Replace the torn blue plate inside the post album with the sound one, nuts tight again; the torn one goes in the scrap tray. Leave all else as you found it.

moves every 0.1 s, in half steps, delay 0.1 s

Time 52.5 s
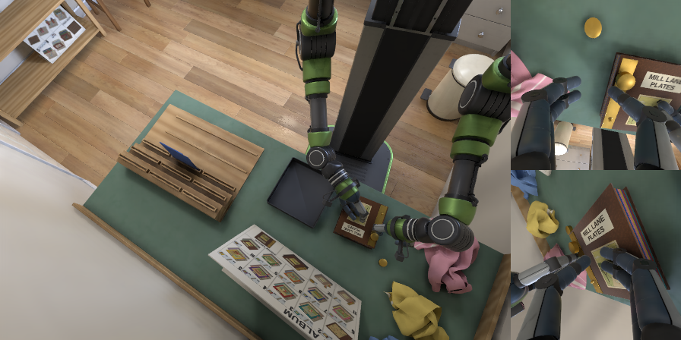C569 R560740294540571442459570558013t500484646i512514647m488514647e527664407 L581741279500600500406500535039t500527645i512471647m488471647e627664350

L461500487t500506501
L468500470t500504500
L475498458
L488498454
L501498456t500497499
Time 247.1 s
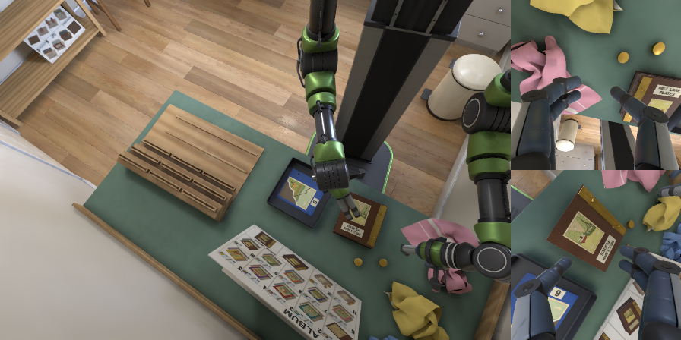C569 R550727302540582458508451413062t500459646i512538647m488538647e528667397 L593727261500600501406500534042t500530646i512470647m488471647e627664339

R517484558503558462500t500512500i500488500m500488500 L465506500499488501500
R520484555506558462500t500512500i500488500m500488500 L463508501500488500500
R523484549508558461500t500513500i500488500m500488500 L462508499500486500500
R525484540510556461500t500513499i500488500m500488500 L460508501500486500500
R525484531512556460500t500503499i500498500m500498500 L460508501499484501500
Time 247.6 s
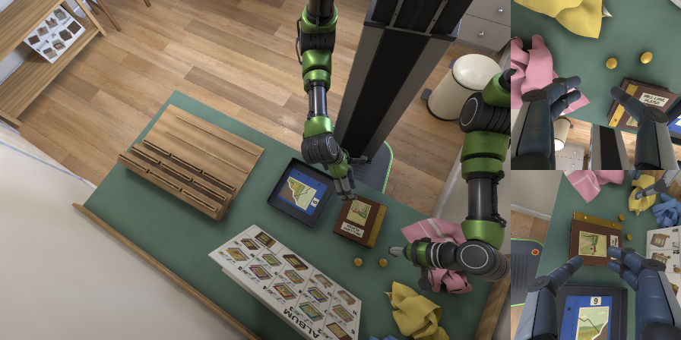C569 R554723313540572443455461419023t500479646i512520647m488519647e529665415 L585729261500600501403500524042t500530646i512470647m488471647e625664339

R524482521512556460500t500510497i500492498m500492498 L460510501499486501500
R522482512513556458500t500503500i500498500m500498500 L462510499499486501500
R519482507515554460500t500509497i500492498m500492498 L462510497500488500500
R516484499516554458500t500500501i500499501m500499501 L461508495500488500500
R512484492518552457500t500503499i500497499m500497499 L461508495500488500500
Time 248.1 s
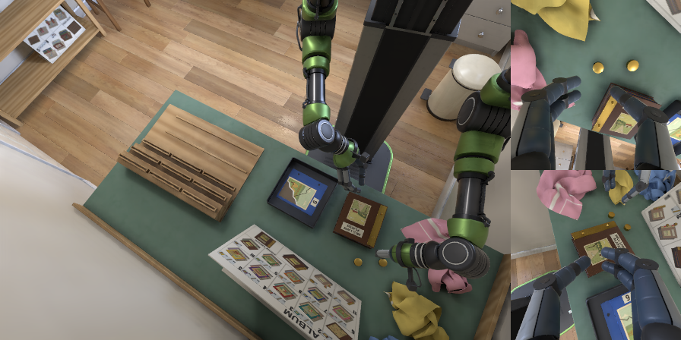C569 R558720314536568436422484439011t500486644i512514646m488514646e529663424 L577731260500600501401500516042t500530646i512470647m488471647e623664338

R509486486518552457500t500510496i500492497m500492497 L461510495499488501500
R505488482519552458500t500500501i500499500m500499500 L462510497499488501500
R502490479521552457500t500503499i500496499m500496499 L465510497499488501500
R500492479522550456500t500494503i500504502m500505502 L466508498500488500500
R497496479522548456500 L469510498500490500500
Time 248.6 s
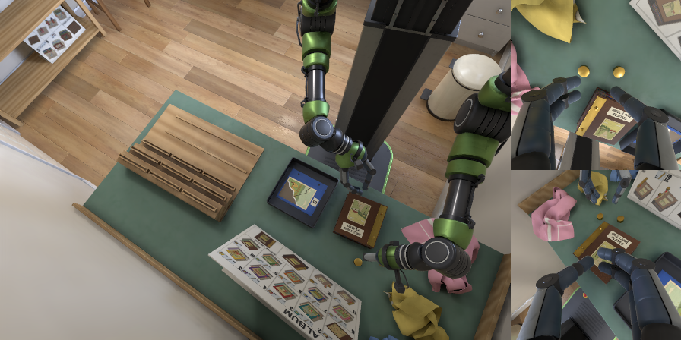C569 R559718310532567433406518472005t500489643i512511645m488510645e529662426 L569733259500600500400500507042t500530646i512470647m488471647e621663336

R494498478525548456500 L469510498500492500500
R493502480525546456500t500498501i500502501m500502501 L470510500500492500500
R493504480526546455500 L470510500499492501500
R491508481526544455500 L472510499499492501500
R491508481528544453500 L476510500500492500500
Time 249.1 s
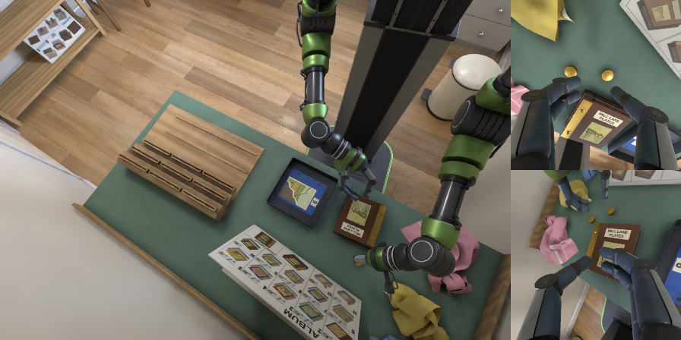C569 R557718305532569434414549510013t500485645i512514647m488515647e529662426 L563736259500600500400500501042t500530646i512470647m488471647e619663334

R490512482529544455500 L479508500
R488514484531542453500 L484506501500496500500
R489518485531540453500 L486504502499496501500
R489518488529538455500 L489504502
R492518491526534460500 L489506502500496500500
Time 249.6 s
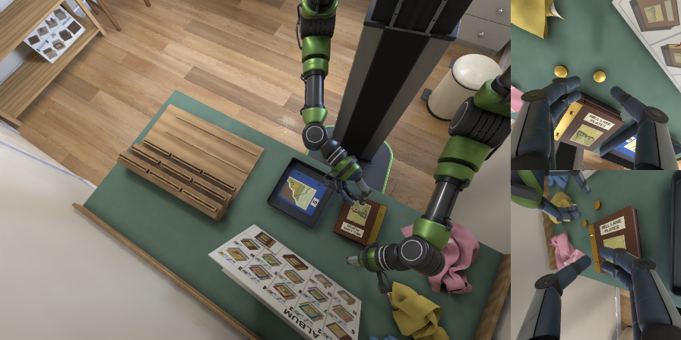C569 R555722302537571440442568545013t500485645i512514647m488515647e529663424 L559737258500600500400500498042t500530646i512470647m488471647e617662333

R493516493522530467500 L489506502500496500500
R496510496515520478500
hold
hold
R500500503
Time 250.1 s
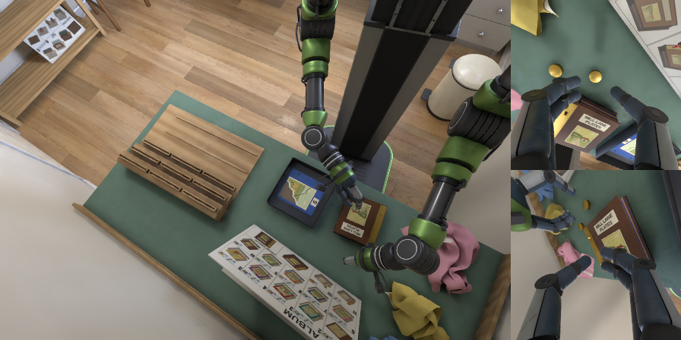C569 R554724301540571442460571559013t500485645i512514647m488515647e529663423 L558738258500600500400500496042t500530646i512470647m488471647e616662333

hold
hold
R506512495 L499508501
R512524486 L497516500
R520544474 L493522498500502500500
R524556467499500499500 L493524498
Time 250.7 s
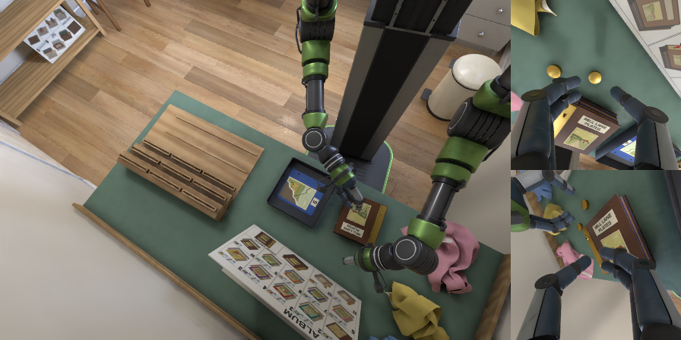C569 R555727299540571442460571559013t500485645i512514647m488515647e528664420 L557740258500600500400500496042t500530646i512470647m488471647e616661331

R526560469 L497524500
R521554476500500500500 L501522501
R514546485 L506520503
R506536495 L506518503500498500500
R503524500 L504512502
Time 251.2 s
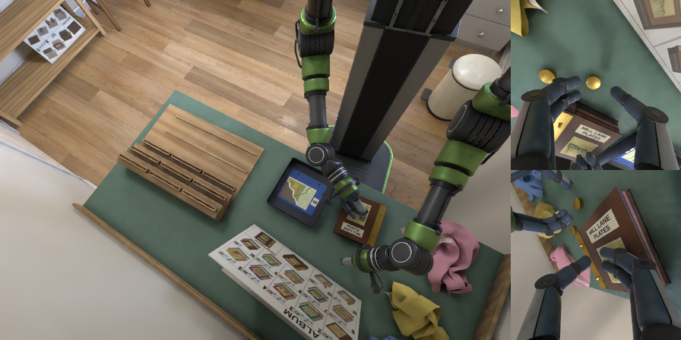C569 R559738294540571442461571559013t500485645i512514647m488515647e527666410 L557745258500600500400500497042t500530646i512470647m488471647e615661330

hold
L501502501
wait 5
R503500503
hold
hold
hold
hold
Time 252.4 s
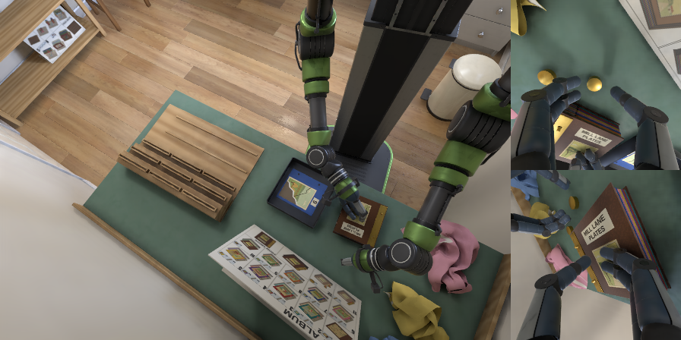C569 R559740294540571442460571559013t500485645i512514647m488514647e527666409 L557746258500600501400500496042t500530646i512470647m488471647e615661330

R500506503
R500510503
R501516504
R501520504
R503522503i500504501m500504501
R503524503i500506502m500506502
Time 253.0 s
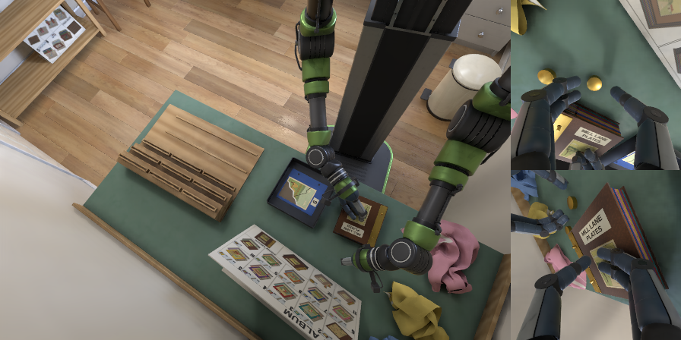C569 R559741294540571442460571558007t500485645i512509645m488509645e527666409 L557746258500600500400500496042t500530646i512470647m488471647e615660329

R504524502i500509502m500509502
R504524502i500511503m500511503
Ri500513504m500513504
R504524502i500515505m500515505
Ri500517505m500517505
Ri500519505m500519506
Ri500520506m500520506
Ri500522506m500522506
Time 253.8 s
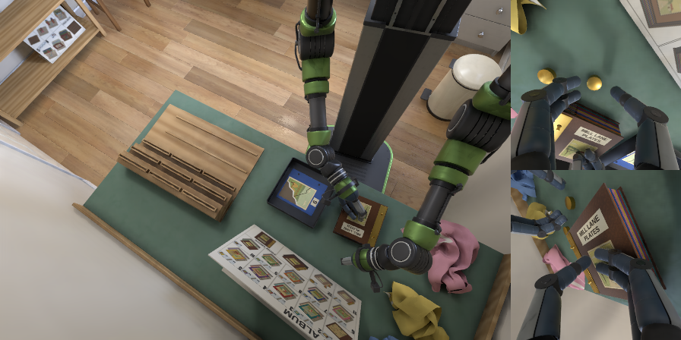C569 R559741295539571442460570559005t500485645i512507644m488507644e527666408 L557746259500600500400500496042t500530646i512470647m488471647e615660329

Ri500522506m500522506
R504526502i500523505m500523505
Ri500523505m500523505 L501504499
Ri500524504m500524504 L500510497
Rm500524504 L502516496
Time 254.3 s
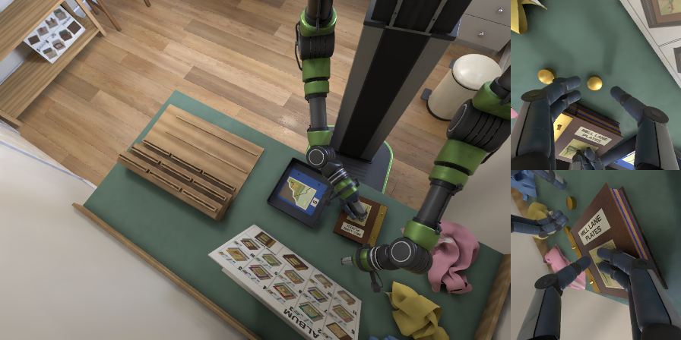C569 R559741294539571442460570559009t500485645i512511646m488511646e527666408 L558746259500600500400500496042t500530646i512470647m488471647e615660329

Ri500524504 L502518496
R501528504m500524504 L500518497
Ri500523504 L500518497
R503526506 L500514497
Ri500523503m500523504
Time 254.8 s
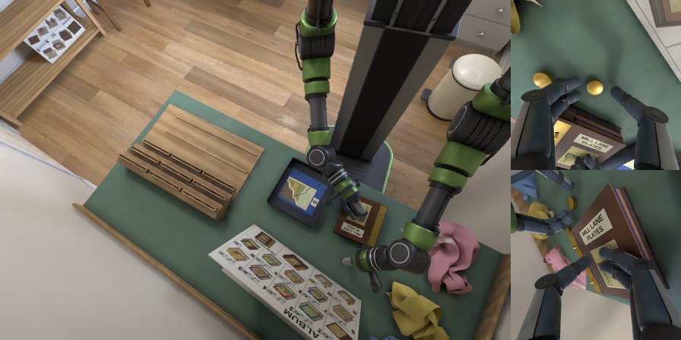C569 R559741294539571442460570559011t500485645i512513647m488513647e527666408 L558750258500600500400500496042t500530646i512470647m488471647e614660327

Ri500523503m500523504
hold
hold
L500500500
Ri500521503
L499502499
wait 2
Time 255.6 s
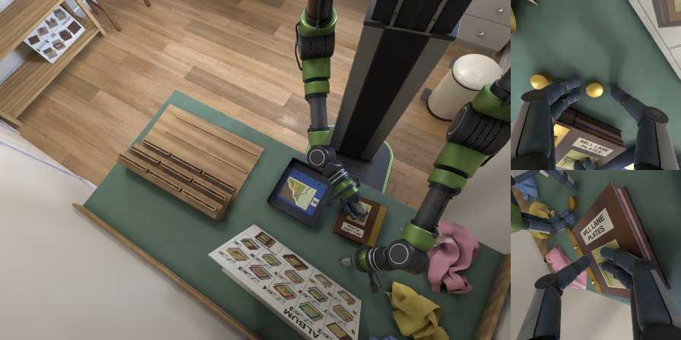C569 R560740294539571442460570559013t500485645i512515647m488515647e527666408 L558751258500600500400500496042t500530646i512470647m488471647e613659327

Rm500521503
Ri500520503
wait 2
Lt500495500i500505500m500505500
Rm500520503
Lt500494500i500505500m500505500
Lt500494500i500505500m500505500
Ri500519503 Lt500495500i500505500m500505500
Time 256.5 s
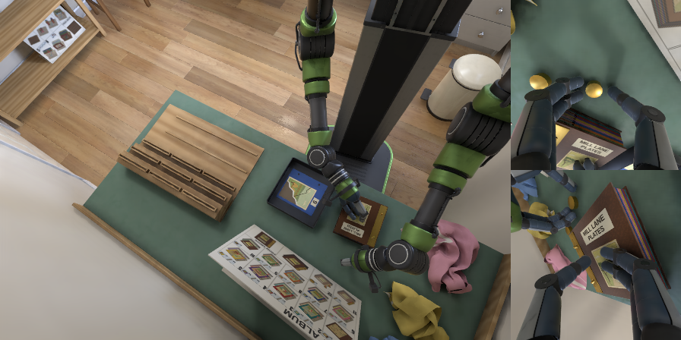C569 R560740294539571442460570559013t500485645i512515647m488515647e527666408 L557751258500600500400500496030t500524646i512476647m488476647e613659327

Lt500494500i500505500m500505500
Lt500494500i500505500m500505500
Rm500519503 Lt500495500i500505500m500505500
Lt500494500i500505500m500505500
Lt500500499i500505500m500500499
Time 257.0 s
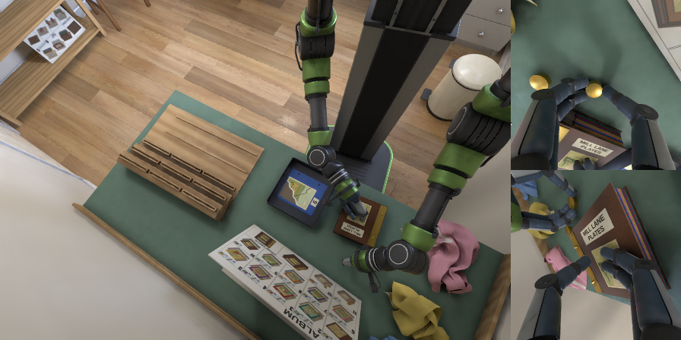C569 R560740294539571442460570559013t500485645i512515647m488515647e527666408 L557751258500600500400500496018t500517646i512482647m488481647e613659327

Lt500496498i500502499m500503499
Ri500518503 Lt500492497i500504498m500506498
Lt500491497i500504498
L499500499m500506498
Lt500493498i500505498m500507498
Rm500518503
hold
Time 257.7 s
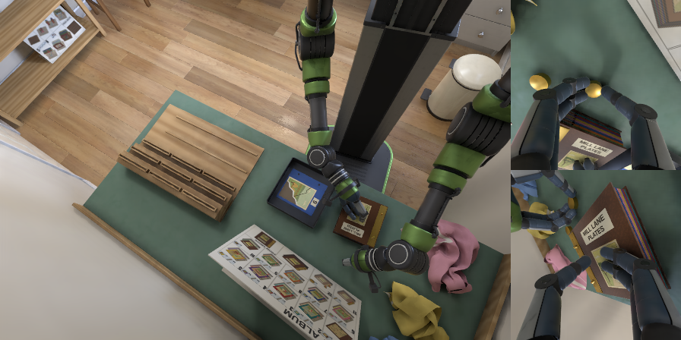C569 R560740294539571442460570559013t500485645i512515647m488515647e527666408 L557751258500600500400500496016t500516645i512483647m488482647e613659327

hold
hold
hold
Ri500517503
hold
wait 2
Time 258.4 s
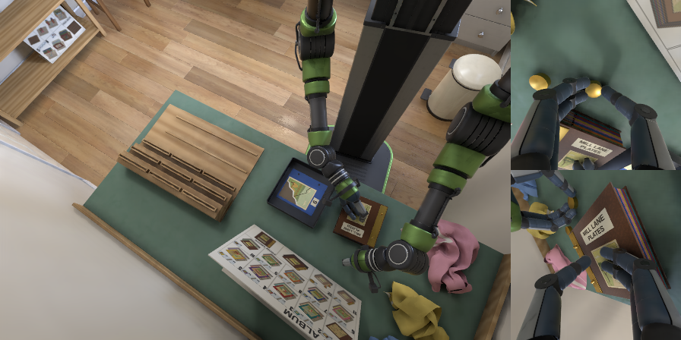C569 R560740294539571442460570559013t500485645i512514647m488514647e527666408 L557751258500600500400500496016t500516646i512483646m488482647e613659327

hold
Rm500517503
L500496500
Ri500517503 L500490500
L501484499
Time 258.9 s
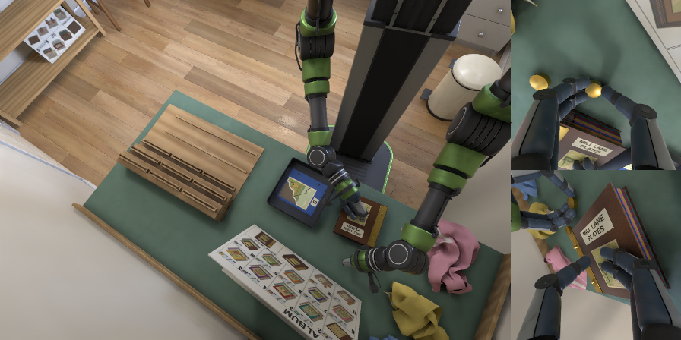C569 R560740294539571442460570559013t500485645i512514647m488514647e527666409 L557750258500600500400500496016t500516646i512483646m488482647e613660327

L501480499
L501482499
Ri500517503
hold
hold
